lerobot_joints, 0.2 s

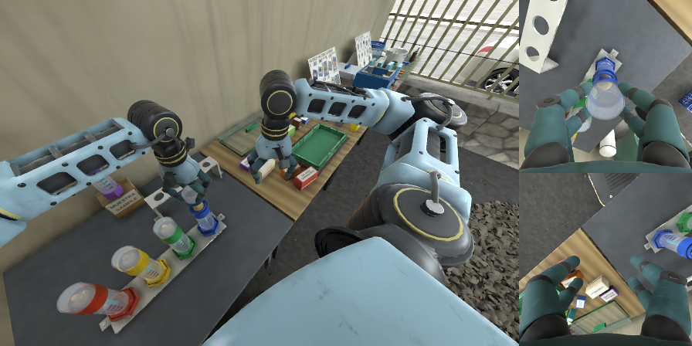R joints 91 81 -77 134 99 -99 -10, 342 -280 264, 0 0 -100, 44 90 0, 68, tips 18 -42 131, 19 42 131, -19 42 131, -19 -42 131. L joints 96 1 -91 78 -84 90 -59, 442 -78 235, 0 0 -100, -72 -69 0, 32, tips 19 24 130, 19 -24 131, -19 -25 131, -19 24 131. Torso joints 716. Base. Camera 114 -51 633, 51 -41 -76, -63 -78 0
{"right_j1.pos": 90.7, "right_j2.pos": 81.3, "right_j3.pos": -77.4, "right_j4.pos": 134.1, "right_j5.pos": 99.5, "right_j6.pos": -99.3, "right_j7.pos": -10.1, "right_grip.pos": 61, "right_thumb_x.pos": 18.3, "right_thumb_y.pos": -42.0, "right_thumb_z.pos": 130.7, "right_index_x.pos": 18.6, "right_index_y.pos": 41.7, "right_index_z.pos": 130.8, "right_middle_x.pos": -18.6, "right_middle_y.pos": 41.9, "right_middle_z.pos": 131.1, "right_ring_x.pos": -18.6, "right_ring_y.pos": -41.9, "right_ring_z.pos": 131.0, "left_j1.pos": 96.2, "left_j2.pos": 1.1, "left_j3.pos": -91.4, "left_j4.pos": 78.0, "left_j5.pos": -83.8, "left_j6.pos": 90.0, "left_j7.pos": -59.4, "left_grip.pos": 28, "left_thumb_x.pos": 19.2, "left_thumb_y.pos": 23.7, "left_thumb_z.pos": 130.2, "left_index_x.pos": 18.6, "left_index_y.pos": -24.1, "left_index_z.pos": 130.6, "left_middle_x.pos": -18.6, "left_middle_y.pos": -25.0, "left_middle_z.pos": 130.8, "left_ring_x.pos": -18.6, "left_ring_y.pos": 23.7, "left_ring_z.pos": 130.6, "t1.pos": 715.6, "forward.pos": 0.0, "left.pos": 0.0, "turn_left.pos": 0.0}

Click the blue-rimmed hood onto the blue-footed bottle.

{"right_j1.pos": 90.7, "right_j2.pos": 81.3, "right_j3.pos": -77.4, "right_j4.pos": 134.1, "right_j5.pos": 99.5, "right_j6.pos": -99.3, "right_j7.pos": -10.2, "right_grip.pos": 61, "right_thumb_x.pos": 18.4, "right_thumb_y.pos": -42.8, "right_thumb_z.pos": 130.5, "right_index_x.pos": 18.6, "right_index_y.pos": 42.7, "right_index_z.pos": 130.6, "right_middle_x.pos": -18.6, "right_middle_y.pos": 42.5, "right_middle_z.pos": 130.9, "right_ring_x.pos": -18.6, "right_ring_y.pos": -42.9, "right_ring_z.pos": 130.8, "left_j1.pos": 95.3, "left_j2.pos": 1.3, "left_j3.pos": -92.1, "left_j4.pos": 78.3, "left_j5.pos": -84.5, "left_j6.pos": 89.1, "left_j7.pos": -59.5, "left_grip.pos": 15, "left_thumb_x.pos": 18.9, "left_thumb_y.pos": 8.1, "left_thumb_z.pos": 125.3, "left_index_x.pos": 18.6, "left_index_y.pos": 0.0, "left_index_z.pos": 121.6, "left_middle_x.pos": -18.6, "left_middle_y.pos": 0.8, "left_middle_z.pos": 120.9, "left_ring_x.pos": -18.6, "left_ring_y.pos": -0.8, "left_ring_z.pos": 120.9, "t1.pos": 715.6, "forward.pos": 0.0, "left.pos": 0.0, "turn_left.pos": 0.0}
